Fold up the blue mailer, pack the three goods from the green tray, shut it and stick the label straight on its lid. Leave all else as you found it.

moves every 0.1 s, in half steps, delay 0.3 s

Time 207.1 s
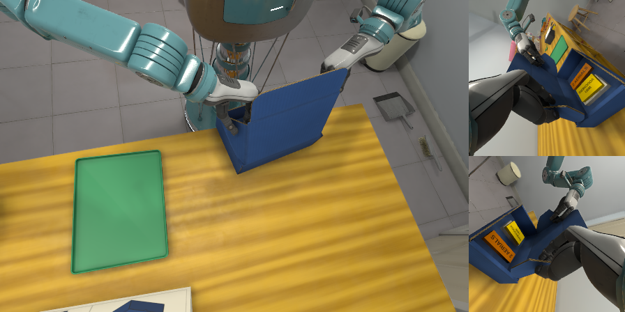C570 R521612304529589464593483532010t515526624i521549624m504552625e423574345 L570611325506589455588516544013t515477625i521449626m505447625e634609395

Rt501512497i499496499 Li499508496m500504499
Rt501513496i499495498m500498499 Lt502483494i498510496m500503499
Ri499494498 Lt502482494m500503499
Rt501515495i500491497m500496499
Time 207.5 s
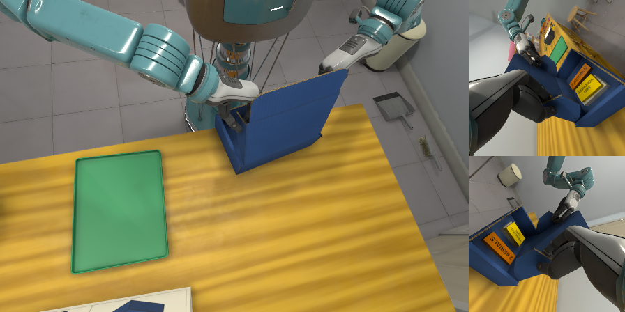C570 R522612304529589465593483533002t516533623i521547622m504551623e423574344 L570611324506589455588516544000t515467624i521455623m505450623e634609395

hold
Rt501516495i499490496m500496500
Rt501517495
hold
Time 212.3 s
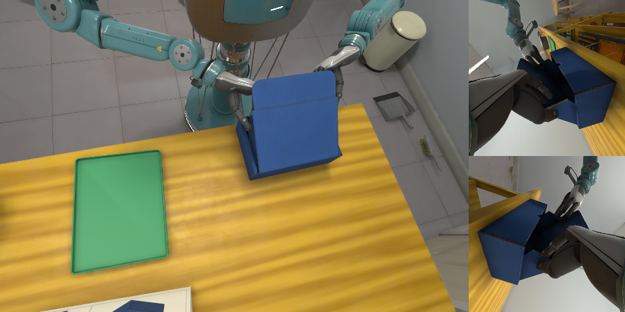C570 R530628314533540415594484529000t516533624i521545624m505547623e423608370 L580625333509540409597516516025t515474624i521433625m504434625e646607434

L564500513519492506500
L564500513521492506500
L563500508521490508500t500503500i500497500m500497500
L548494483528478517500t500508500i500491500m500491500e514470484
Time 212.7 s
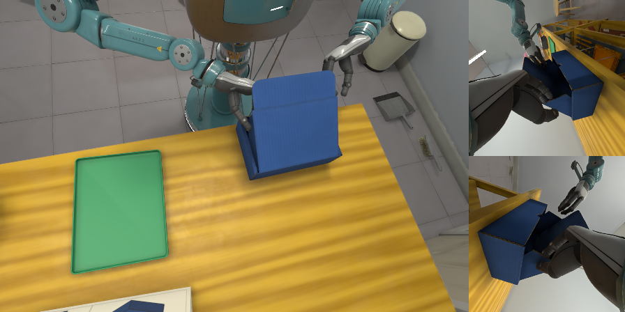C570 R530628314533540415594484529000t516533624i521545624m505547623e423608370 L588624339511549413596517521025t515474624i521433625m504434625e653598440

L531486454537468526500t500514500i500486500m500486500e500518458
L520482440542462532500t500517500i500484500m500483500e490544439
L518482440542462532500t500518500i500483500m500482500
L520482440540462532500t500518500i500483500m500482500
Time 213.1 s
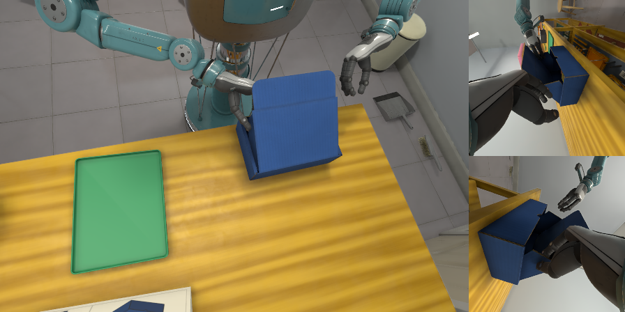C570 R530628314533540414594484529000t516533624i521545624m505547623e423608370 L601624340514563424592519534031t515476624i521430626m504430625e659585440

L518484438540462532500t500513500i500488500
L507488435542462532500
L497492436542462532500
L484498439540462532500
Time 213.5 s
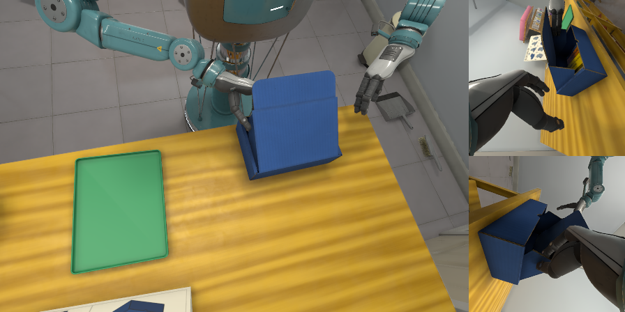C570 R530628314533540414594484529000t516533624i521545624m505547623e423608370 L605621328514586451573524563074t515498625i522408626m504408625e656593426

L472502447540462532500
L465506451540462532500
L463508456540460532500
L461512458542460532500
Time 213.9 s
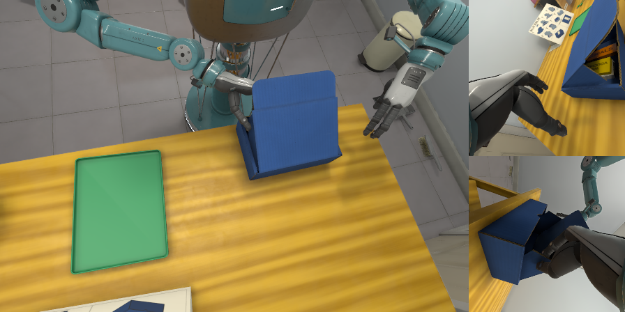C570 R530628314533540415594484529000t516533624i521545624m505547623e423608370 L604620316501598482547516587088t515505624i522402626m504402625e648599405

L462512460542462532500
L460512462540462532500
L458514466540462532500
L457514470540462532500
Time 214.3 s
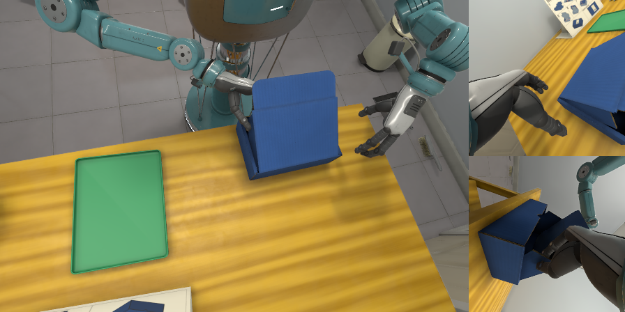C570 R530628314533540415594484529000t516533624i521545624m505547623e423608370 L595621307478597509519495598088t515505624i522402626m504402625e637601388

L455514475540462532500
L452514479539462530500
L450514485537462530500
L448512487531470525500
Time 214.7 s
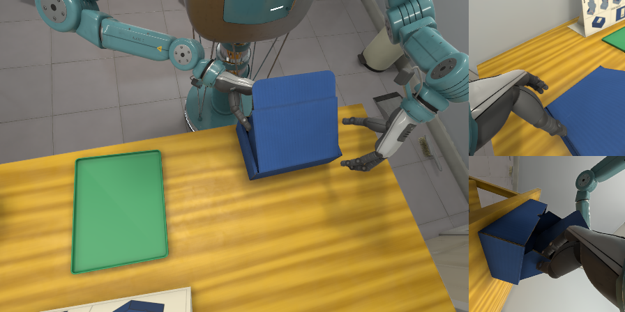C570 R530628314533540415594484529000t516533624i521545624m505547623e423608370 L585623301451583527496467594088t515505624i522402626m504402625e626600377

L449512491522480518500
L462516498511488509500
L478524504
L487526507
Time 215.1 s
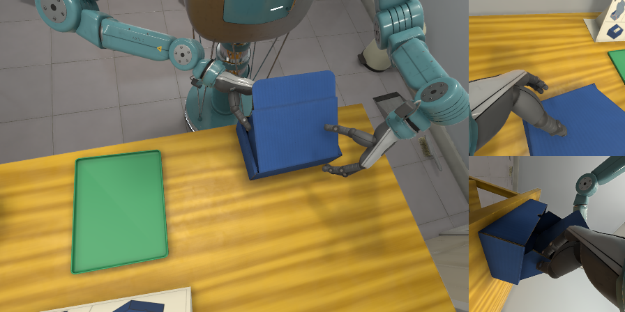C570 R530628314533540415594484529000t516533624i521545624m505547623e423608370 L574625297428562531484441579088t515505624i522402626m504402625e617600372

L488524505
L492516505
hold
hold
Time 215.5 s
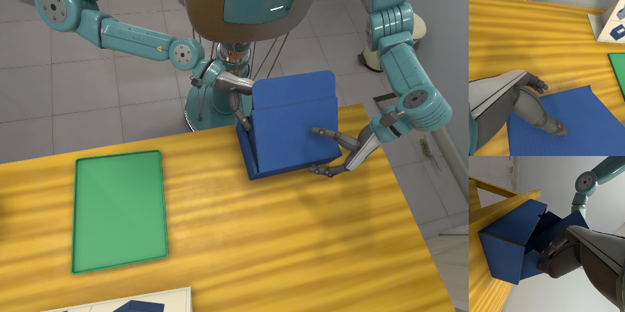C570 R530628314533540415594484529000t516533624i521545624m505547623e423608370 L568629298424557530482436575088t515505624i522402626m504402625e613602372

hold
Rt502509497i499495497m500498499
Rt500499500i500499500m500499500
Ri500501500m500501500
Rt500499500i500502500m500502500
Rt501499500i500503500m500503500
